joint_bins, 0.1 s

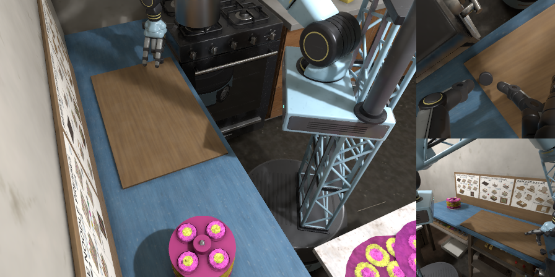R joints 43 60 23 80 -28 46 -98, 744 -386 69, 0 0 -100, 6 100 0, 46, tips 0 -35 176, 30 125 157, 0 33 178, -30 125 157. Torso joints 585. Base. Camera 294 915 947, 11 -66 -75, -99 -15 -1

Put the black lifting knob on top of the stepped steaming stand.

127 129 127 129 127 125 129 76 128 128 128 128 128 128 128 128 128 128 128 128 128 128 128 128
